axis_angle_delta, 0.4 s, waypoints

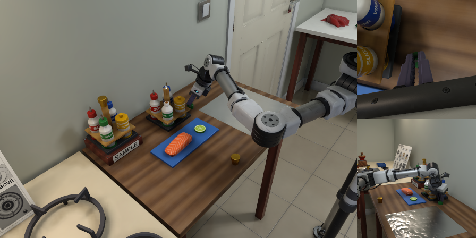R 814 169 35, 44 13 -89, 28 -96 -1, 8. Base. Camera 207 989 735, 50 -61 -62, -79 -61 -5

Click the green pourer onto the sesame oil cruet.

position: 0.0 0.0 0.7; rotation: -0.19 0.46 0.86 0.9; gripper: 0.0
base: 0.0 0.0 0.0
